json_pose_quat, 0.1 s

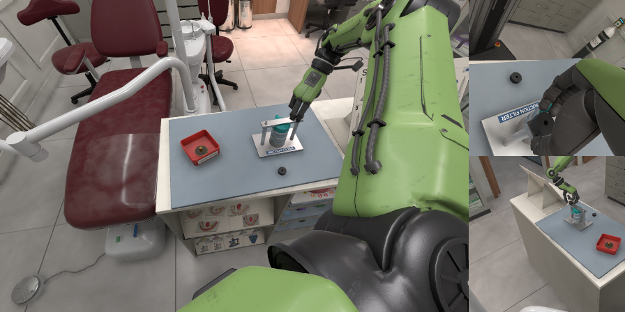R 439 -489 154, 8 2 -100, -32 95 0, 35, tips 15 22 124, 24 72 125, 7 72 125, -10 40 66. Base. Camera 113 -38 623, 50 -30 -81, -52 -86 0
{"arm": {"position": [0.439, -0.489, 0.154], "rotation": [0.041, -0.161, 0.986, 0.006], "gripper": 0.035, "thumb": [0.015, 0.022, 0.124], "index": [0.024, 0.072, 0.125], "middle": [0.007, 0.072, 0.125], "ring": [-0.010, 0.040, 0.066]}, "base": [0.000, 0.000, 0.000]}

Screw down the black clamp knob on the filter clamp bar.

{"arm": {"position": [0.439, -0.490, 0.154], "rotation": [0.040, -0.159, 0.986, 0.003], "gripper": 0.029, "thumb": [0.015, 0.025, 0.124], "index": [0.024, 0.067, 0.125], "middle": [0.007, 0.068, 0.125]}}
